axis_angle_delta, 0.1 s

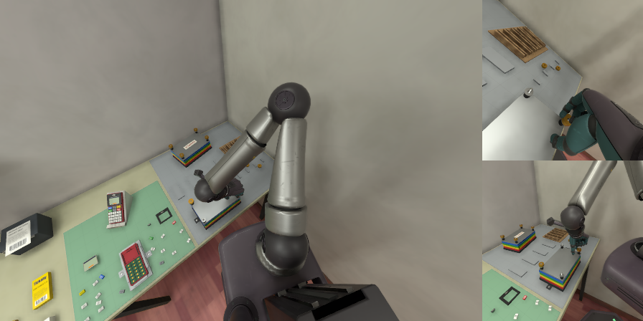R 339 80 958, -1 0 -100, 46 -89 -1, 20, tips 15 20 125, 16 68 125, 7 43 74, -10 40 66, -22 39 59. Base. Camera 15 134 1639, 58 -17 -80, -28 -96 0

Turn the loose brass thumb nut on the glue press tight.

position: -0.7 -1.9 0.1; rotation: 0.00 -0.74 0.67 0.2; gripper: 2.3; thumb: 0.0 0.0 0.0; index: -0.1 0.5 0.0; middle: 0.0 0.1 -0.1; ring: 0.0 0.0 0.0; little: 0.0 0.0 0.0
base: 0.0 0.0 0.0
